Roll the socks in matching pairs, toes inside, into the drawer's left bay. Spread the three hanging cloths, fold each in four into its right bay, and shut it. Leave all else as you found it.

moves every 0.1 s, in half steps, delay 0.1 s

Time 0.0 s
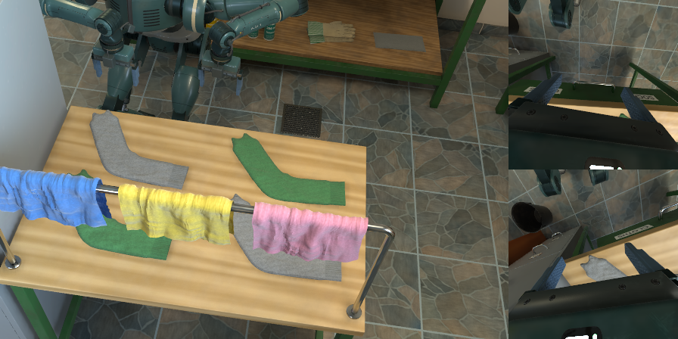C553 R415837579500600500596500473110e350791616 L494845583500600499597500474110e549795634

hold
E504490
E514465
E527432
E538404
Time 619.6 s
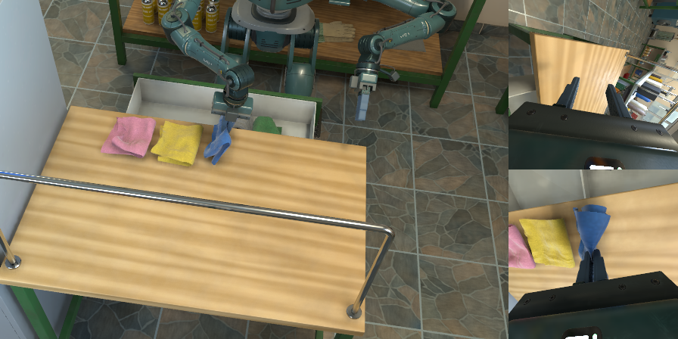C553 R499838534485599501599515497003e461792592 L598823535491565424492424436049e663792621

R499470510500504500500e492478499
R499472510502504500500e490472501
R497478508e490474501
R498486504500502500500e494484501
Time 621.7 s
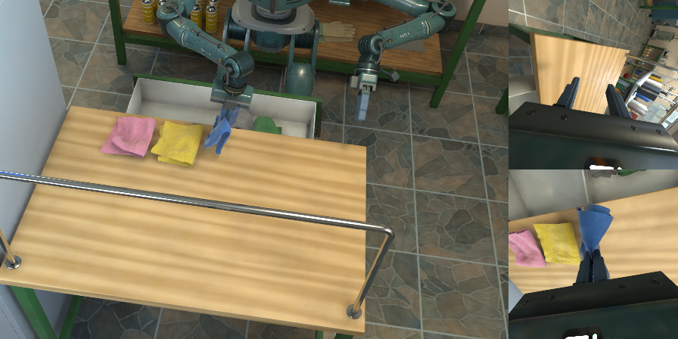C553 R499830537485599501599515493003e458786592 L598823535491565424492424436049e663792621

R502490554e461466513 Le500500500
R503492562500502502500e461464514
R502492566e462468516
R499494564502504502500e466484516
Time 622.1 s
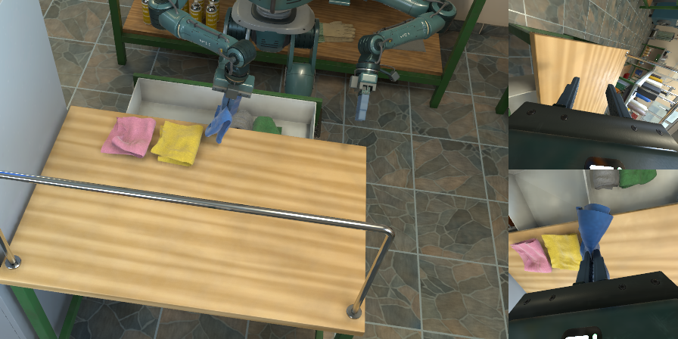C553 R499828547483599501598517492003e451780595 L598822535491565424492424436049e663791621

R497494561e470484516
R496494555500502502500e474476515
R496496551500502502500e476478515
R493498547
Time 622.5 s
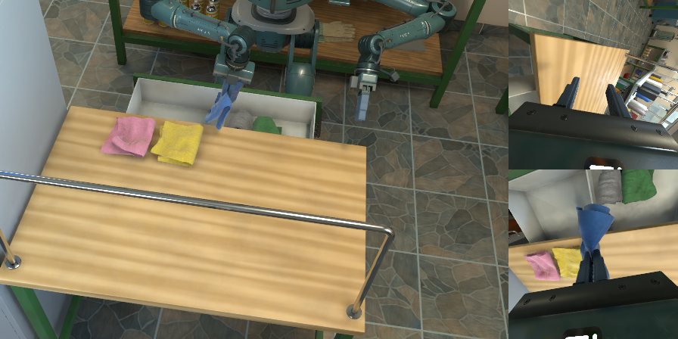C553 R499827560482598501598518491003e444776598 L598823535491565424492424436049e663792621

R491500541502504502500
R488498536
R487500530500502502500
R479502529
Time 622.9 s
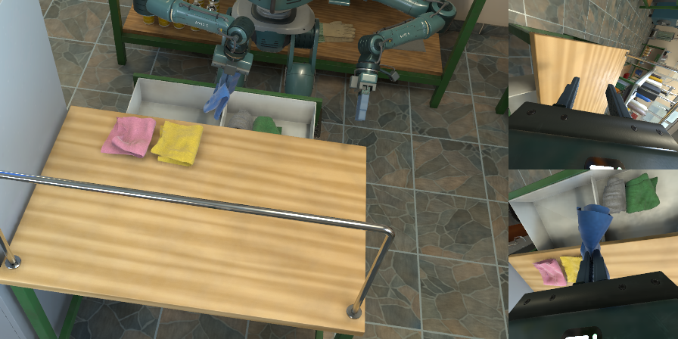C553 R497827569481598502598519489003e439775601 L598823535491565424492424436049e663792621

R473504527500500504500
R463506528
R457508527
R449510526500500502500
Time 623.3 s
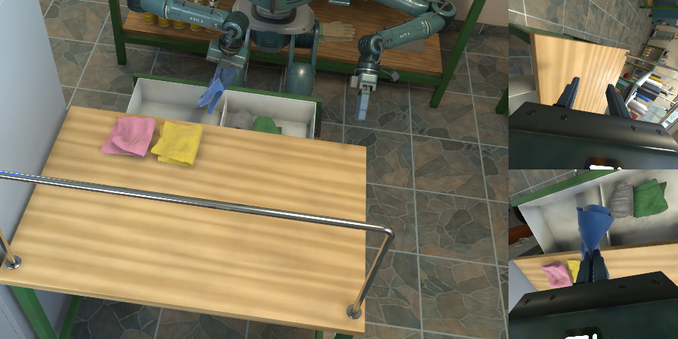C553 R491827575480598502597520489003e434775604 L598823535491565424492424436049e663792621

R442510525500500504500
R440512523
R440514521502502504500
R440516519
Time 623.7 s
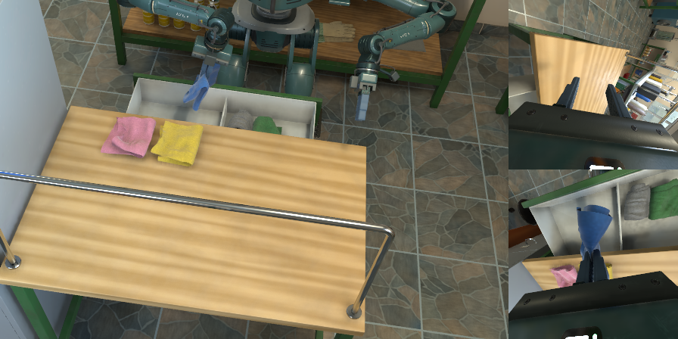C553 R480829580478598502597522489003e424777612 L598823535491565424492424436049e663792621

R442516517500500504500
R443516515e467500544
R447518510
R450518506500500504500
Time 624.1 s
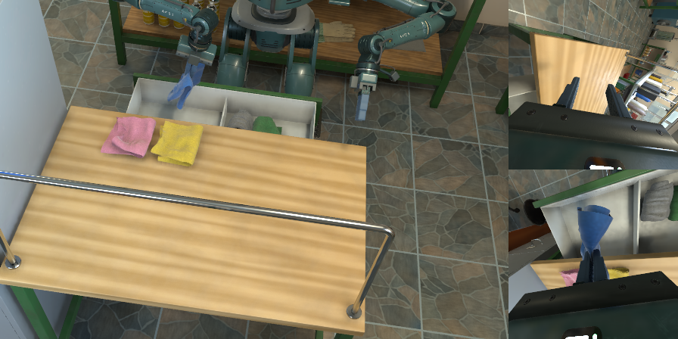C553 R468833584476597503596524489003e416778622 L598823535491565424492424436049e663792621

R452522505
R452526505500500504500
R451530508
R450532506500500504500
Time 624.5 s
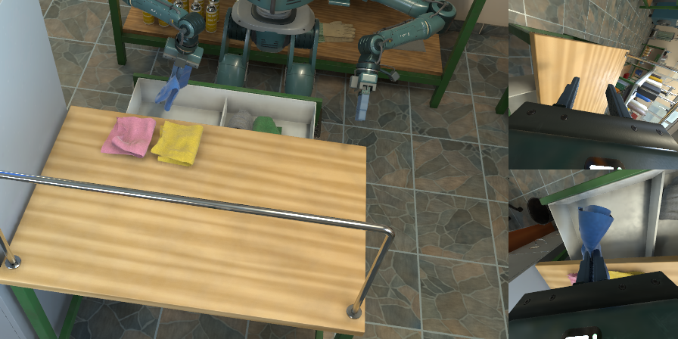C553 R457838585475597503596526489003e411780629 L598823535491565424492424436049e663792621

R452536505
R456538505
R458540505498502504500
R462540504
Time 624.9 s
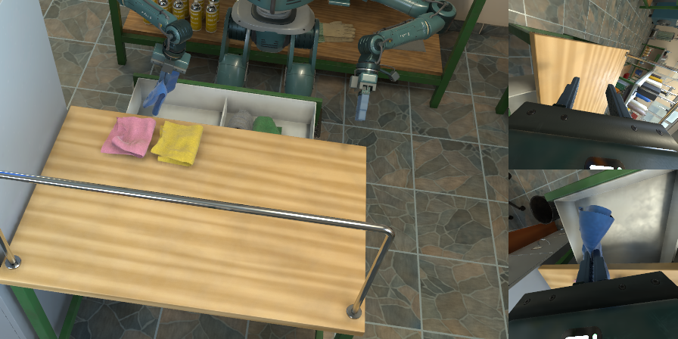C553 R447845587473596504596527489003e408783636 L598823535491565424492424436049e663792621

R466542502500500504500
R472544503
R478544503500500502500
R480546502
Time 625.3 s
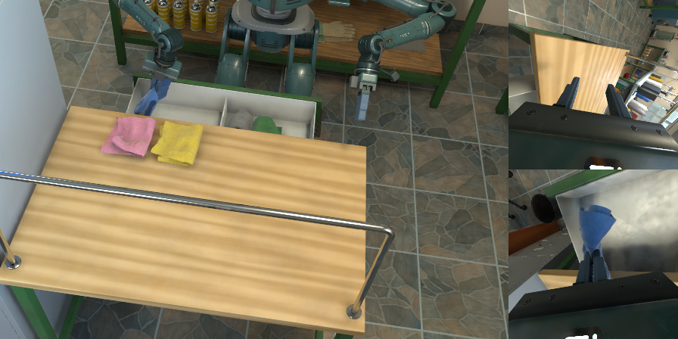C553 R440854587471596504595529489003e406786640 L598823535491565424492424436049e663792621

R482550502500500502500
R488552501500500502500
R492548499
R494536501500500502500
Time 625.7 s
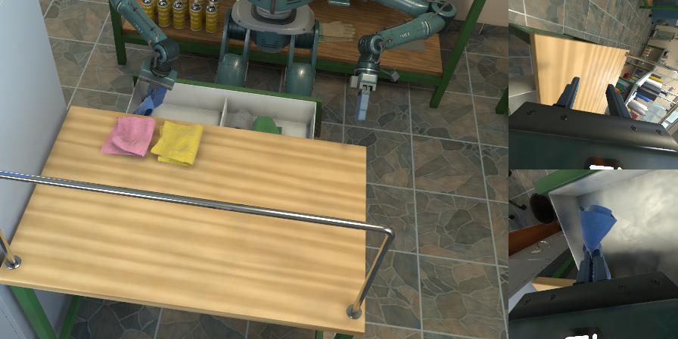C553 R436864588470595504595530489003e406789640 L598823535491565424492424436049e663792621

R496524500
R498512500
hold
hold
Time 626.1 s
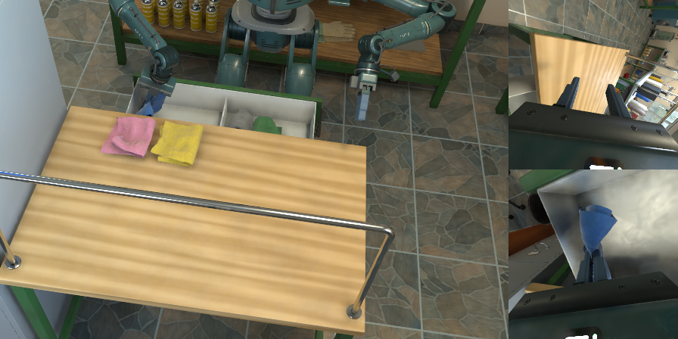C553 R436870588469595504594531489003e407791639 L598823535491565424492424436049e663792621

hold
hold
hold
hold
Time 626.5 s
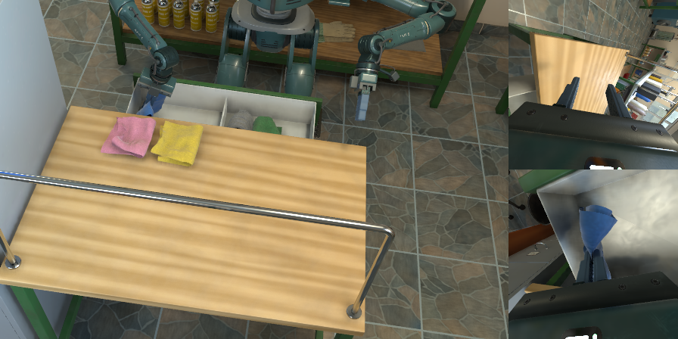C553 R436870588469595504594531489003e407791639 L598823535491565424492424436049e663792621

hold
hold
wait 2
R502504500
R504508500498500502500
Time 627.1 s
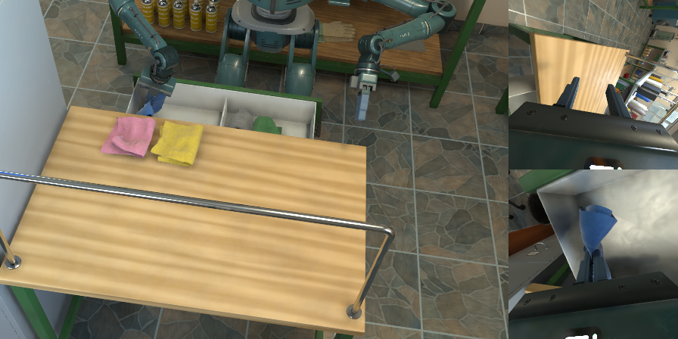C553 R436870588469595504594531489003e407791639 L598823535491565424492424436049e663792621

R508514499
R512516499500500504500
R516516498500500504500
R518514498500500504500
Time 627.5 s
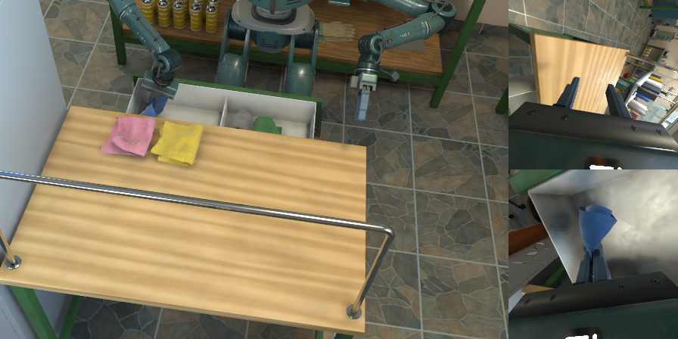C553 R438873588468595504594533489003e408793638 L598823535491565424492424436049e663792621

R522512497500500504500
R524508497500500504500
R526508497500500504500
R526508497
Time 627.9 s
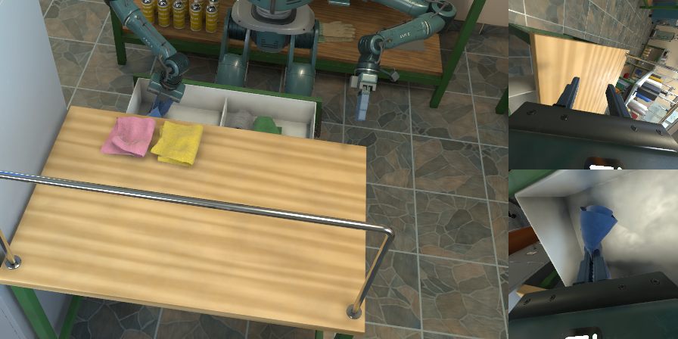C553 R442875587465594504593535489003e410795633 L598823535491565424492424436049e663792621

R526510497500500502500
R524510497500500502500
R524510497e515502476
R524510497500500502500
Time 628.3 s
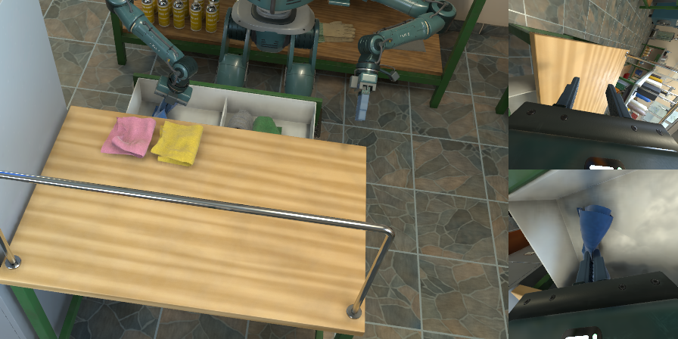C553 R447878587464593504592537489003e413797628 L598823535491565424492424436049e663792621

R524510497
R522510497
R516506498
R510504499500500502500
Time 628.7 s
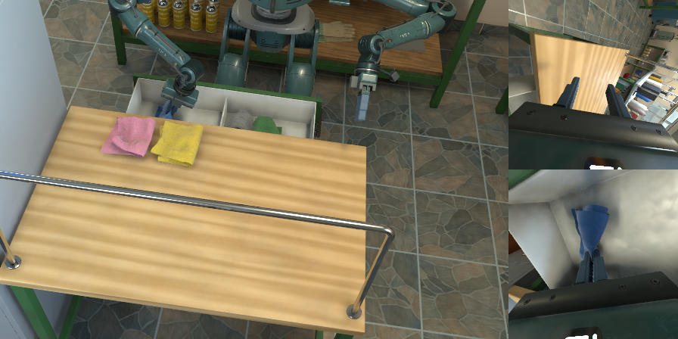C553 R452880586463593504592537489003e416798624 L598823535491565424492424436049e663792621

hold
hold
R500500500
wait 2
R502502500
R506506499
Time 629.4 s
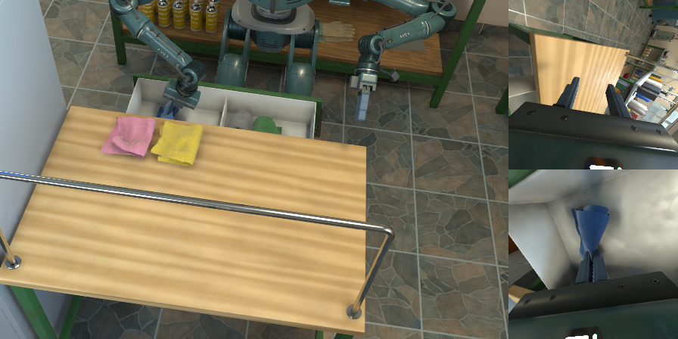C553 R453880586462593504592538489003e417799623 L598823535491565424492424436049e663792621

R508508499
R508508499
R506508499
R506510499
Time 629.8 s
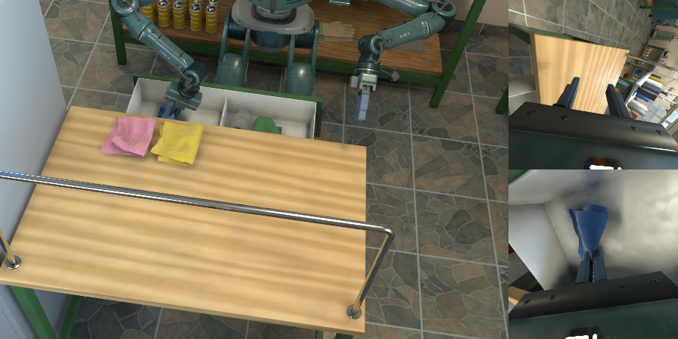C553 R455882586462593504592538489003e418800622 L598823535491565424492424436049e663792621

R508510499
R508508497
R508508497
R508508499500500502500
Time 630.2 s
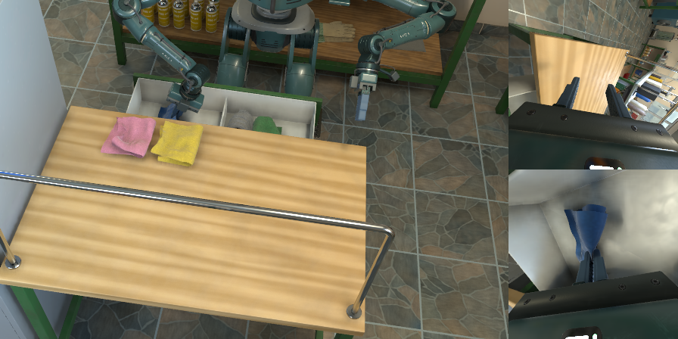C553 R456884585462593504592538489003e419801621 L598823535491565424492424436049e663792621

R508508499
R508510499
R506510499
R506508499
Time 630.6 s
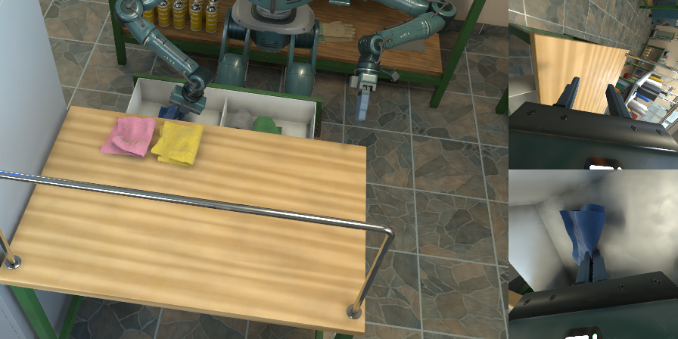C553 R458886585462592504592539490003e421802619 L598823535491565424492424436049e663792621

R508508499
R508510499
R508510499
R508508499
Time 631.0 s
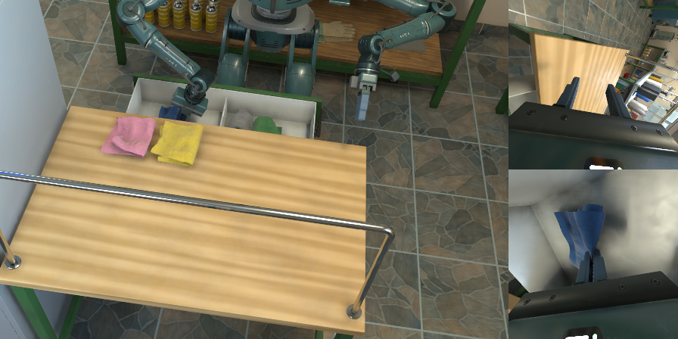C553 R459887585462592504592539489003e422804618 L598823535491565424492424436049e663792621

R508508499
R508510497
R508510497
R508508499
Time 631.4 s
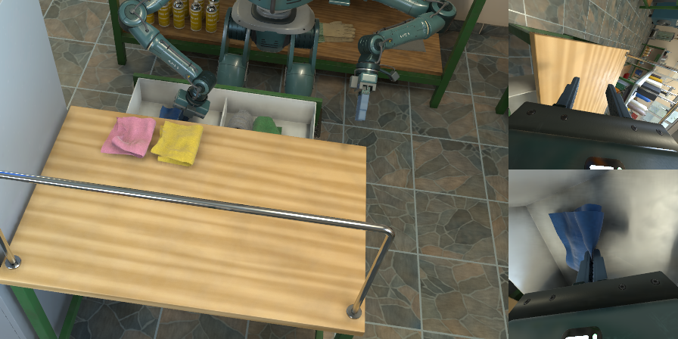C553 R461889585462592504592539490003e424805617 L598823535491565424492424436049e663792621

R506508499
R506510499
R508510499
R508510499
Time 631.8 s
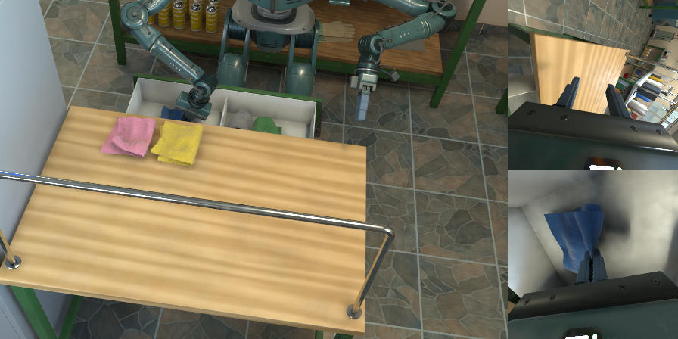C553 R462891584462592504592539489003e425807616 L598823535491565424492424436049e663792621

R508508499
R506508499
R506508497
R506508497
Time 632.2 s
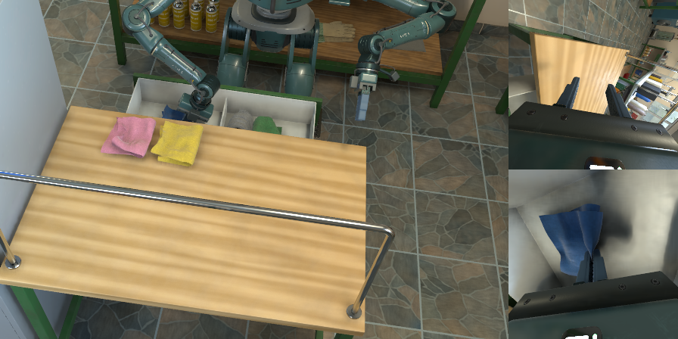C553 R464893584462592504592538489003e427808615 L598823535491565424492424436049e663792621

hold
R502502500
hold
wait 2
R502500500500502496510
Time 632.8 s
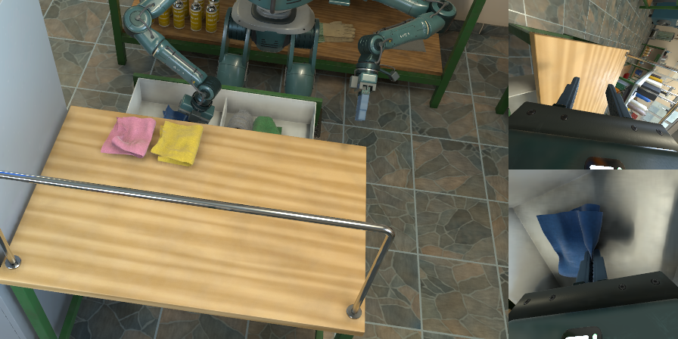C553 R465894584462592504592538489003e428809615 L598823535491565424492424436049e663792621

R506500499499502492509
R508502501499500488516
R510502501498500486500
R510502499498500484514
